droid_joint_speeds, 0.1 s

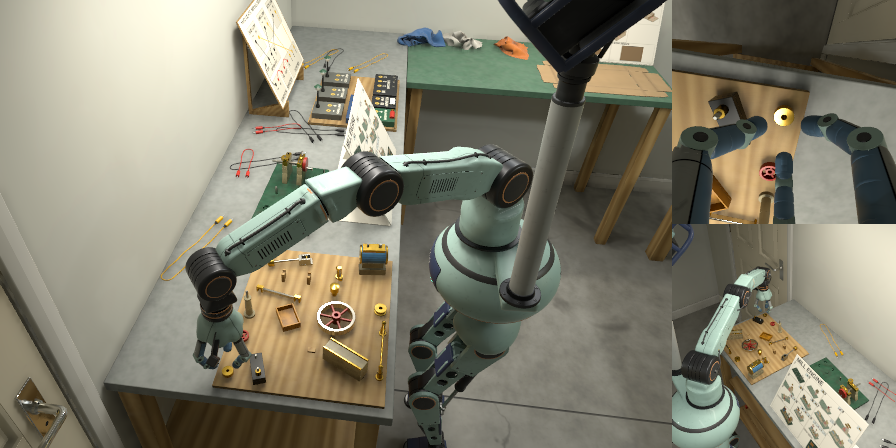R joints -38 65 41 -3 70 59, 548 425 928, 1 0 -100, 94 -35 1, 37, tips 0 -26 146, 23 13 146, -23 13 147. Torso joints 314. Base. Camera 263 1046 1853, 8 -76 -65, -99 -12 3

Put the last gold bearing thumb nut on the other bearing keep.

[0.00, -0.02, 0.03, 0.00, -0.01, 0.00, 0.74, 0.000, 0.000, 0.000, 0.000, 0.000, 0.000, 0.000, 0.000, 0.000, 0.000, 0.000, 0.000, 0.00]
